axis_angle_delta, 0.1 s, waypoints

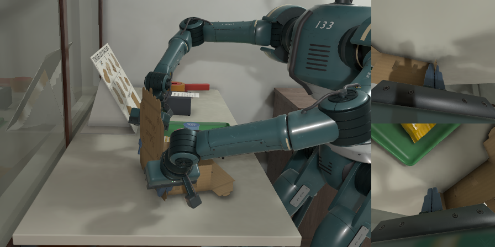R 529 -156 30, 28 32 -91, -75 66 1, 0. L 544 100 29, 1 -66 -75, 100 1 0, 1. Base. Camera 803 953 471, -33 -90 -29, -94 33 4

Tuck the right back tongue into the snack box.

right position: -0.1 0.2 0.0; rotation: -0.02 0.04 -1.00 10.1
left position: 0.0 0.0 -0.1; rotation: 0.99 0.09 -0.06 0.9; gripper: 0.0
base: 0.0 0.0 0.0
